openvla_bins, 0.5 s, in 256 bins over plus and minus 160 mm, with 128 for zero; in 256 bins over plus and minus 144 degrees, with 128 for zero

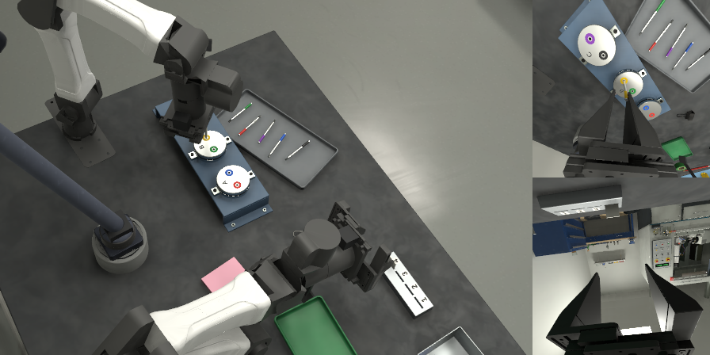R 187 124 1333, 79 -29 53, -57 -67 48, 75. L -124 -114 1482, -2 52 85, 95 28 -15, 20. Camera 1306, 5 -54 -84

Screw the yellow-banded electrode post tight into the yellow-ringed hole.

128 128 128 128 128 128 255 129 133 126 129 104 89 68
